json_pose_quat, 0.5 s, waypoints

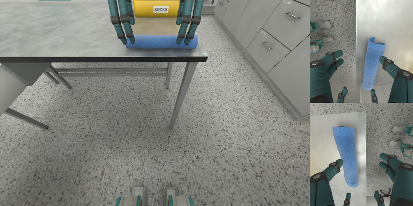R 544 -79 885, 8 10 -99, -100 -1 -8, 87, tips 0 -53 146, 12 51 147, -12 51 147. L 546 76 885, 7 -11 -99, 100 -1 7, 87, tips 0 53 145, 12 -52 147, -12 -51 147. Base. Head 0 56. Camera 179 0 1027, 56 0 -83, 0 -100 0
{"right": {"position": [0.544, -0.079, 0.885], "rotation": [0.063, -0.709, 0.702, 0.006], "gripper": 0.087, "thumb": [0.000, -0.053, 0.146], "index": [0.012, 0.051, 0.147], "middle": [-0.012, 0.051, 0.147]}, "left": {"position": [0.546, 0.076, 0.885], "rotation": [0.065, 0.709, 0.702, -0.014], "gripper": 0.087, "thumb": [0.000, 0.053, 0.145], "index": [0.012, -0.052, 0.147], "middle": [-0.012, -0.051, 0.147]}, "base": [0.000, 0.000, 0.000], "head": [0.001, 0.978]}

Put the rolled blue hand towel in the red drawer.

{"right": {"gripper": 0.088, "index": [0.012, 0.052, 0.147], "middle": [-0.012, 0.052, 0.147]}, "left": {"position": [0.546, 0.075, 0.885], "gripper": 0.088, "middle": [-0.012, -0.052, 0.147]}, "base": [0.000, -0.015, 0.000], "head": [0.002, 0.977]}
